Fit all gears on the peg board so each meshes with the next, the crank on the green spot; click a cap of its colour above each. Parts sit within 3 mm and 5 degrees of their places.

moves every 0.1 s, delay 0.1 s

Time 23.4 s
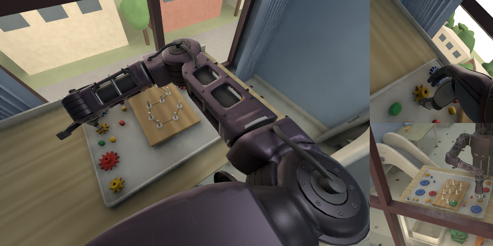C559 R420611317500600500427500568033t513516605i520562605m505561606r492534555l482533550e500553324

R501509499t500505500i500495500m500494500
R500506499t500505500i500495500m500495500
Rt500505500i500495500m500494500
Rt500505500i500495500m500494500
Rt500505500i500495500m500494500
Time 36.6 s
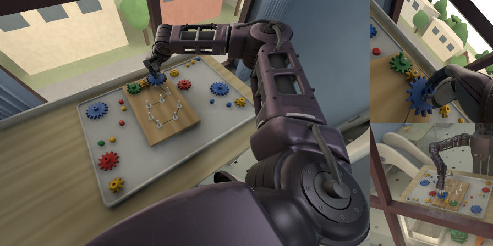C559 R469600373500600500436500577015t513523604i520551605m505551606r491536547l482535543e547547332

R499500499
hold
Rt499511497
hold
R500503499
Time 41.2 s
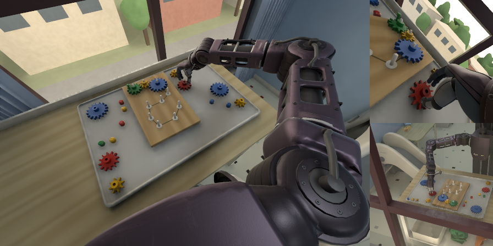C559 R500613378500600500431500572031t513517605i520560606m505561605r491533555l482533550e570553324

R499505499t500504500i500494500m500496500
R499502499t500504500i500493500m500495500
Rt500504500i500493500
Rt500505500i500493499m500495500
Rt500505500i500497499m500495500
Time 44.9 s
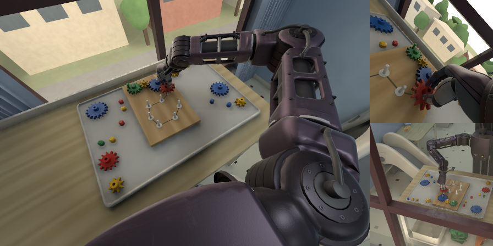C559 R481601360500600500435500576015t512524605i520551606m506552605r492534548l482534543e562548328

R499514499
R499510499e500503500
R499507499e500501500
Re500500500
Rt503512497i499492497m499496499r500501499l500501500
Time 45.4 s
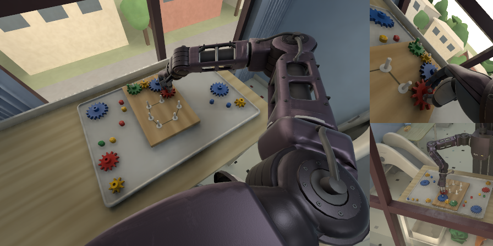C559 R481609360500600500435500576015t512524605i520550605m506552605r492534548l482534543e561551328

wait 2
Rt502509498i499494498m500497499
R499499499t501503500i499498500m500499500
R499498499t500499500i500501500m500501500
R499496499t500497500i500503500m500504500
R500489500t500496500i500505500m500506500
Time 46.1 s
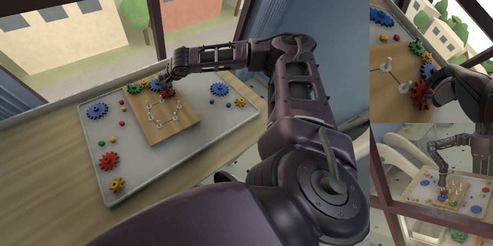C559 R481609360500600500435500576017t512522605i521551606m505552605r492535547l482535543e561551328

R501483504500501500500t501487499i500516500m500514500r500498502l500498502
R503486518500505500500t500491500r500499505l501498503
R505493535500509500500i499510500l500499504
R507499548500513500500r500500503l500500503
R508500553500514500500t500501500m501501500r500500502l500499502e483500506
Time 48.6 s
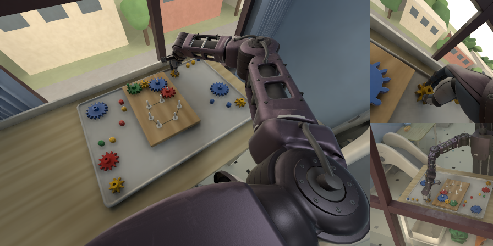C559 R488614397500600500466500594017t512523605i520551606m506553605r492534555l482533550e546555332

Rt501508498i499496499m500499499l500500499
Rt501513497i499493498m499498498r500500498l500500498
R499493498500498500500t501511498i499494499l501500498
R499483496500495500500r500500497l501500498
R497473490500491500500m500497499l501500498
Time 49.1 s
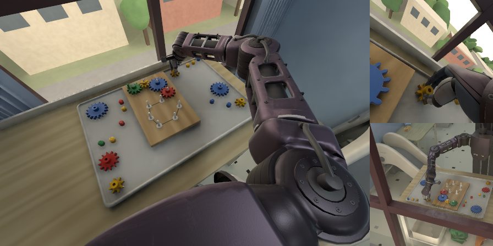C559 R488613397500600500464500593015t512524604i520551606m505553605r492534553l482533548e546555332

R494467480500486500500r500500498l500500498
R492469469500483500500
R490475461500481500500i499493498r500500498l500500498
R489483457500481500500t502510498m500496499r499500498e520487494
R488488455500480500500t502511497i499492497m500495498r499500498l500501498
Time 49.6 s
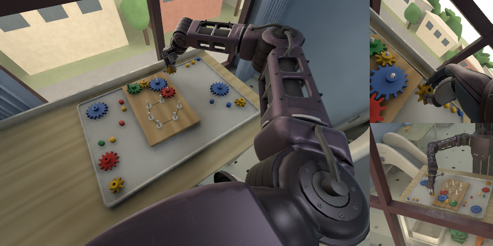C559 R484599382500600501439499579015t512524605i520551606m505553605r492534550l482533545e556547330

R488492453500480500500t502512497r500501498
R487495453499481500500l500501498
R487497453499481500500
R487499454499481500500i498493498r500501499l500501499
R489500457500482500500
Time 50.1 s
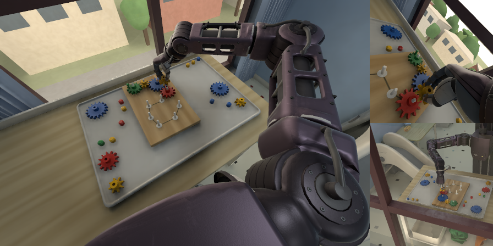C559 R478596362500600500418500557015t512524605i521550606m505552605r492535548l482534543e561546328

R491500463500485500500
R493500474499490500500
R496501487499495500500r499501499
R498502496
R499503499
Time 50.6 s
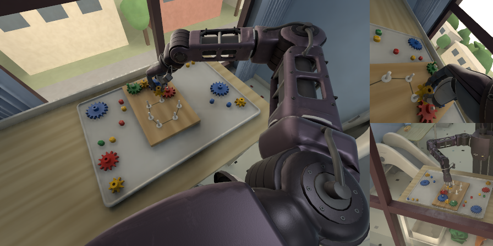C559 R475597349500600500409500541015t512524605i520551606m505552605r492536547l482535543e562546328

hold
hold
hold
R500502499500503500500
R501504498500507500500e499497500
R501507498e500499500
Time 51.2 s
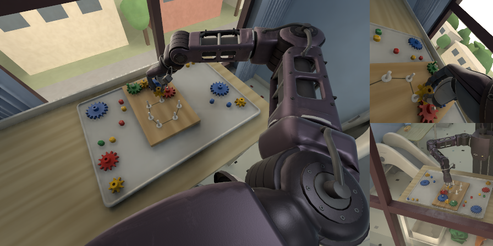C559 R475598349500600500409500542015t512524605i520551606m505552605r491536547l482535543e562547328

R500507498
R499507499
R499505499
hold
R500501499
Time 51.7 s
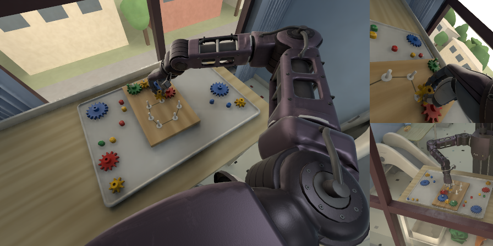C559 R475602349500600500412500547015t512524605i520551606m505552605r491536547l482535543e562548328

hold
hold
hold
R500505499500501500500
R500512500
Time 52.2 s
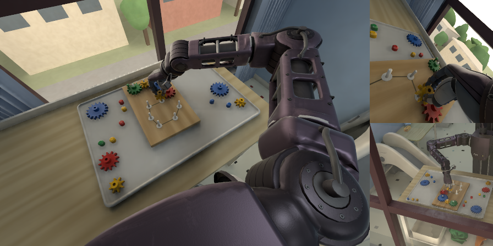C559 R475602349500600500412500547015t512524605i520551606m505552605r491536547l482535543e562548328

R500515500500501500500
R499514499
R499511499
R499507499
R499503499
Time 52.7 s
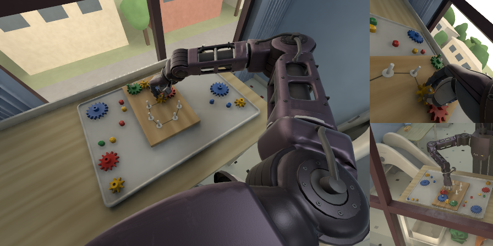C559 R475609349500600499412500548015t512524605i520550606m505552605r491536547l482535543e561552328

hold
hold
hold
Rt502509498i499494498m500498499
Rt501503500i499498500m500499500
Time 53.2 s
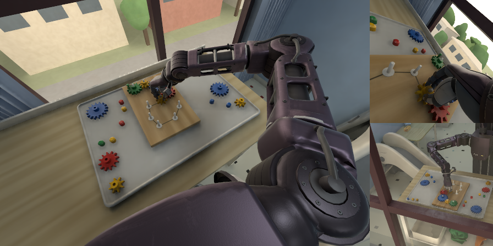C559 R475609349500600500412500548015t512524605i520550606m505552605r491536547l482535543e561552328

R500499499t500499500i500501500m500501500
R500497499t500497500i500503500m500503500
R499488499t500495500i500505500m500505500
R496480499t501486499i500517499m500514500r500499504l501498502
R483479497t501491499i500514499m500512500r500499503l500499502
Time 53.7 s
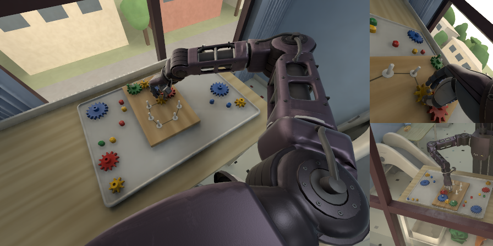C559 R475605349500600500412500548028t512517605i520557606m505559605r491536548l482535543e561550328

R468484494m500508500r500498506l500498505
R453490492501499499500r500500503l500500503e457493511
R446495492501498499500i499500500r500500503l500500502e449494510
R443498491500498500500r500500502l501500501
R443499491500498501500l500500501
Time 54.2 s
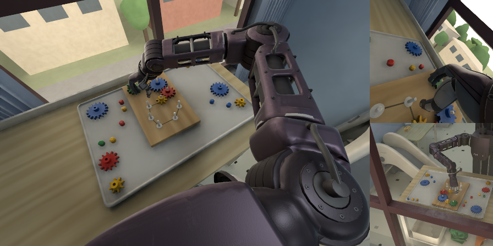C559 R453601346501600500411501546043t513511604i520567605m505566605r491535553l482533548e541548333

R444500490l500500501
R444500490501499500500r500500501l500500501
R444501490501499500500l501500501e446502491
R444502491500498501500e445503488
R444506491500498501500e445507483
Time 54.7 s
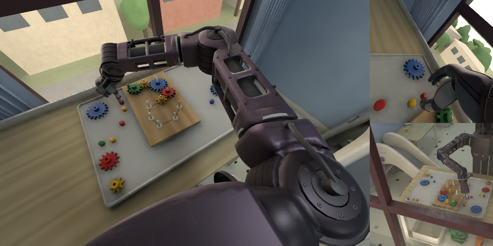C559 R428601342501600500410501544042t513511604i520567605m505566605r491534555l482533549e519549331

R447510491l500500501e447510479
R457516493501499500500r500499501
R470519495
R485515498501499501500e485518490
R495508499e496516496
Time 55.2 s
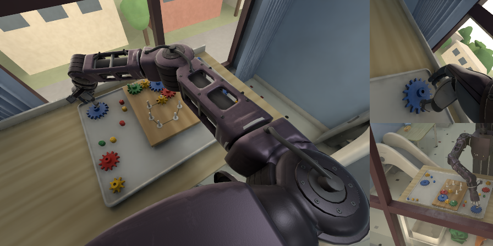C559 R407608339501600500409501542042t513511604i519567605m505566605r491533556l482533550e495556321

R500503500e500507500
Re500501501
hold
hold
hold
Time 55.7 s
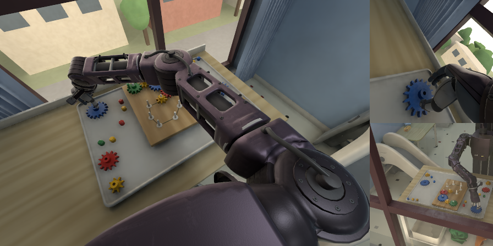C559 R407608340500600500409500542042t513511604i519567605m505566605r491533556l482533550e495557321

hold
hold
R501500499
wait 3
R500504499t500505500i500495500m500495500
R501508499
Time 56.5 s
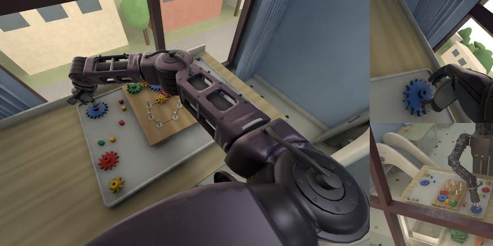C559 R407608340500600500409500542042t513511604i519566605m505566605r491533556l482533550e495557322

R501511499t500505500i500495500m500495500
R501510499t500504500i500495500m500495500e500510498
R501508499t500503500i500495500m500495500e500509498
R500506499t500503500i500495500m500495500e499506498
Rt500503500i500495500m500495500e499504499
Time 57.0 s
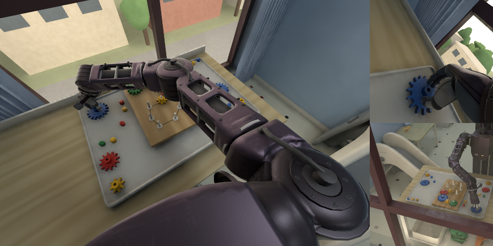C559 R408615340500600500409500542027t513518604i519558605m505558605r491533556l482533550e495562321

Rt500503500i500495500m500495500
Rt500503500i500495500m500495500
R501499499t500504500i500495500m500495500
Ri500495500m500495500
Rt499500500i500499500m500499500
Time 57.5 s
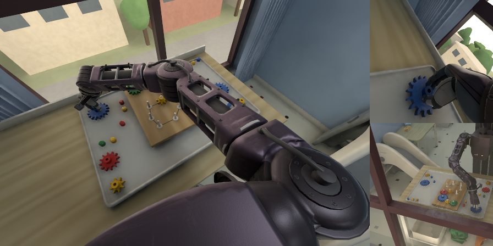C559 R408615340500600500409500542017t513521604i520552606m505551606r491533556l482533550e495563321

Rt500505499i500498499m500498499r500500499l500500499
R500494499t500510498i499496498m500496498r500500497l500500498
R500484499500501500500t501511497l501500498
R504470499500502500500t501512497i499494498m500494497l501501498
R510460499500503500500r500500498l501501498
R520456499500504500500t501510498r500500498
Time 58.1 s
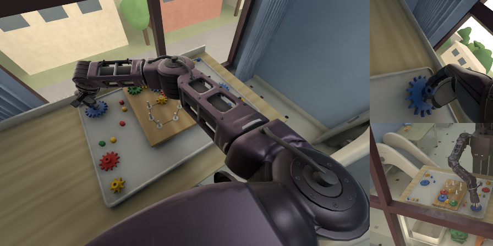C559 R408609340500600500410500543015t513523604i520551605m506551605r491533553l482533548e496560322

R530462498500504499500r500500498l500500498
R540471498500504499500e540479518
R546483498500504500500t500511497m499495498r500500498l500500498
R546492498500503500500
R540497498499503499500r500501498l500500498
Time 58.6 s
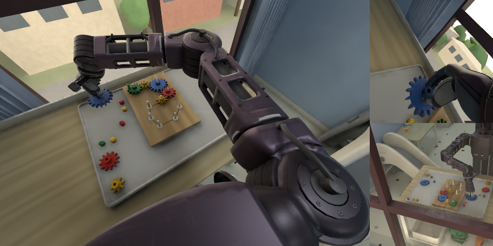C559 R424593339500600501413499549015t513522604i520550605m506550605r492533551l482534545e512549330

R527499498
R512500498
R503500498500500500500r500501499l500501499
hold
hold
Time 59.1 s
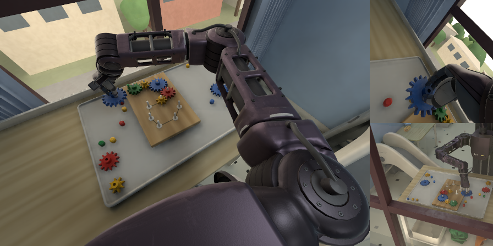C559 R435592339500600500414500551015t513523604i520550605m505550605r492535548l482535543e523549332

B500500499
Rr500501499 B497499489
B493498472
B489497456
B488497452
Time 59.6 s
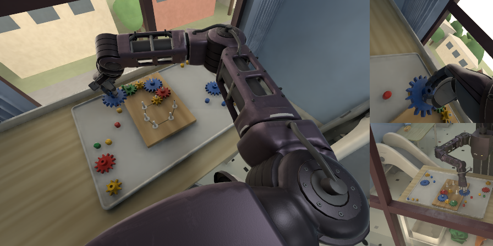C559 R436592338500600500414500551015t513523604i520550605m505550605r492536547l482535543e524549332

B490497461
B495498479
R497501500
hold
hold
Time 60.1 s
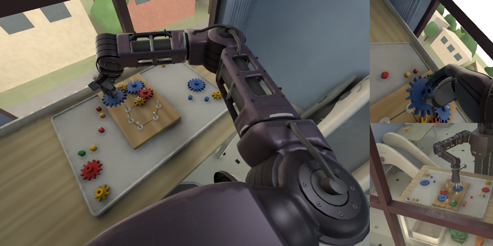C559 R435592339500600500414500551015t513523604i520550605m505550605r492536547l482535543e523549332

hold
hold
hold
hold
R509500498
R518502497500501500500
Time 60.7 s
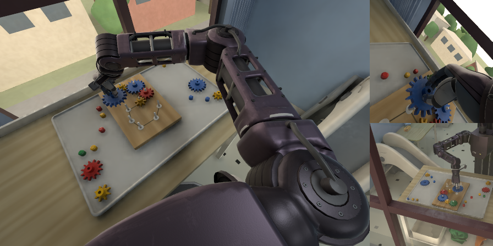C559 R435592339500600500414500551015t513523604i520550605m505550605r492536547l482535543e523549332

R519509497500502500500
R513516498500502500500
R506514499
R501508499
R500503499
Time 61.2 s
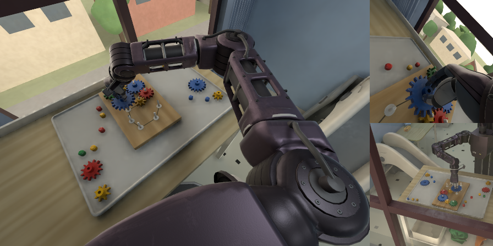C559 R442597338500600500415500553015t513523604i520550605m505550605r492536547l482535543e530552333

R499502498
hold
hold
R500500499
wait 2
R498501499500498500500
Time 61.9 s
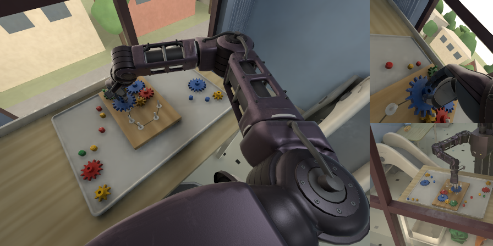C559 R442598338500600500415500553015t513523604i520550605m505550605r492536547l482535543e530553333

R498502499500495500500
R498505498
R499508498
R499508498
R499505499
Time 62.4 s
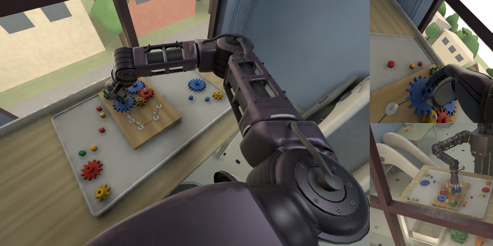C559 R442601338500600500413500549015t513523604i520550605m505550605r492536547l482535543e530554333

hold
R500500499
hold
hold
R499506499501499500500
R499513499
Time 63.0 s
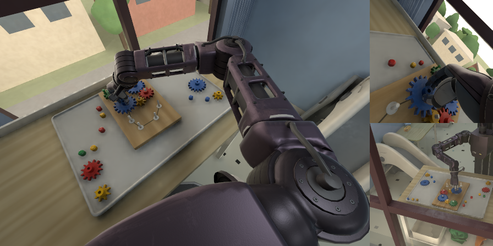C559 R442602338500600500413500549015t513523604i520550605m505550605r492536547l482535543e530555333

R499516499500499500500
R500514499
R500510499
R500507499
R499503499
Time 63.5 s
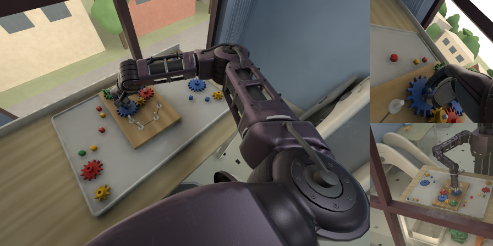C559 R442609338500600500412500548015t513523604i520550605m505550605r492536547l482535543e530560332

Rt501512497m500495499
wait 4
R499500498
hold
hold
R499500499
hold
hold
Rt501506499i500497500m500497499
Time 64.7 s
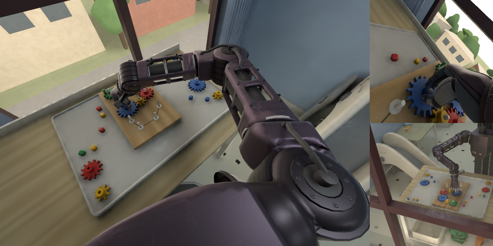C559 R441609338500600500412500548016t513522605i520551606m505550606r492536547l482535543e529560332

R499499499t500501500i500500501m500500501
Rt500498500i500502500m500502500
R499497499t500496500i500504500m500504500
R499488498t500490500i501513500m500513499r500500501l500500501e499490501
R499479493500498500500t500488500i500514500m500516499r500497503l501498502e501483502
R499479477500493500500t500494500m500512499r500498505l500499503e498487501
R498485459500487499500r500499503l501498504e496493500
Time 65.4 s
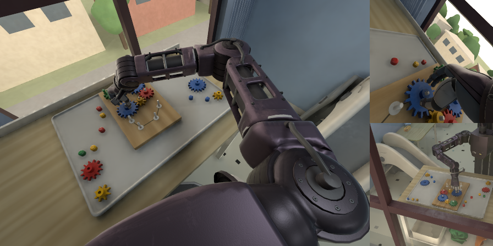C559 R441603335500600500411500545042t513510605i520565606m505566605r492534550l482534545e529555333

R496491446500483500500m500501500r500500502l500499505e492496499
R496495440500481500500t500501500r500500502e489497499
R496498437500480500500
R496499437500480500500r500500502
R496499437500480500500r500500502
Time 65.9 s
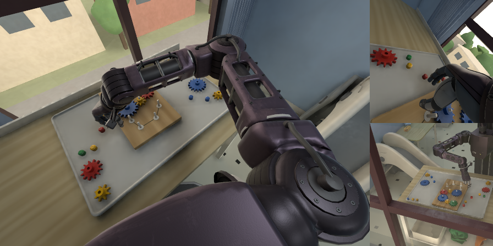C559 R439601309500600500402500518042t513512605i520566606m505567605r492534553l482533549e525554332

R496500437500481500500
R496502437500480499500
R496503437499480500500r500500501e465501489
R496506438499480500500
R496509440500481500500
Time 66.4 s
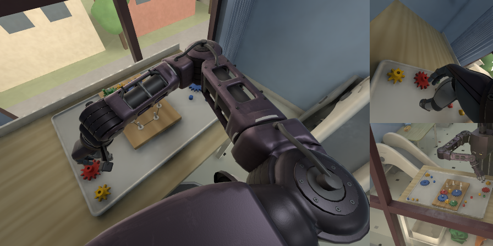C559 R438601279500600500401500484042t513512605i520566606m505567605r492534555l482533550e512555329

R497516451500483500500
R498520464500486500500
R499516481499492500500
R499508492
R499503499
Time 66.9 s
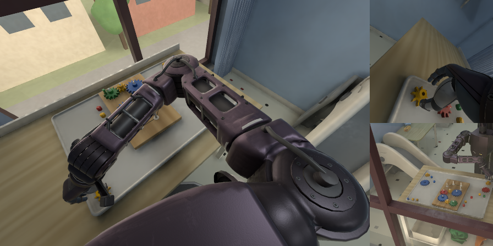C559 R437609260500600500407500462042t513512605i520566606m505567605r492534555l482533550e499561323

R500501500500500500500
hold
hold
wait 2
R500504501500493500500t500505500i500494500m500495500
R501509501501485500500
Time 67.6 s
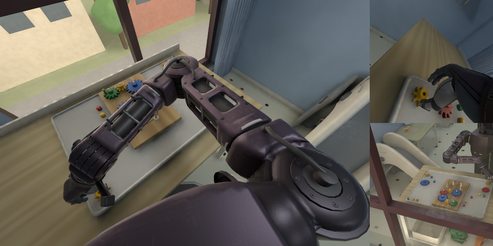C559 R437609261500600500409500459040t513513605i520565606m505566605r492534555l482533550e499561323

R501511501500481500500t500505500i500494500m500495500
R501511501500482500500t500505500i500494500m500495500
R500508500500488500500t500504500i500494500m500495500
R500506499t500504500i500493500m500495500
Rt500505500i500493500m500495500
